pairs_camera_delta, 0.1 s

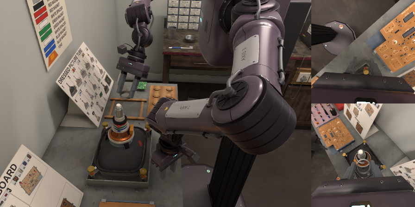R -111 -41 889, -31 94 15, -84 -35 41, 44. L 41 229 805, -2 79 62, -74 41 -54, 38. Base. Camera 834, 2 -79 -61

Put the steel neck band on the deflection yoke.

R: position x=-15 y=+13 z=-36 rotation rx=+0.0 ry=+0.1 rz=+0.1 grip=-8 | L: position x=+0 y=+0 z=+0 | base forward=+0 left=+0 turn_left=+0.0
